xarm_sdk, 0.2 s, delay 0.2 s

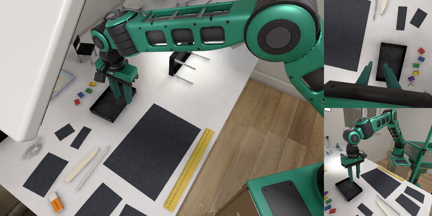R 729 525 62, 0 0 -100, 66 75 0, 40. Camera 221 501 716, 54 -13 -83, -23 -97 0
arm.set_servo_cartesian([729.0, 524.9, 61.6, -179.8, 0.1, 138.7])
arm.set_gripper_position(267)

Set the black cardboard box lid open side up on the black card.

arm.set_servo_cartesian([728.9, 525.6, 28.1, -179.8, 0.1, 138.7])
